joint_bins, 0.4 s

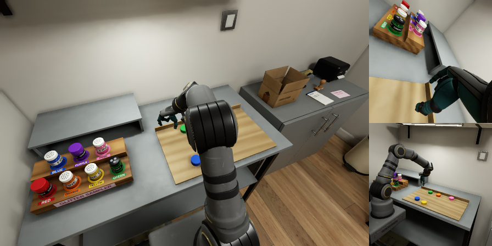R joints -5 25 -22 97 54 56 -96, 526 -2 943, 0 0 -100, 62 79 0, 36, tips 13 6 104, 13 73 105, 6 36 63. Torso joints 510. Base. Camera 15 128 1485, 65 -27 -71, -38 -93 0

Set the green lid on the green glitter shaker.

154 157 131 105 137 136 110 114 128 128 128 128 128 128 128 128 128 128 128 128 128
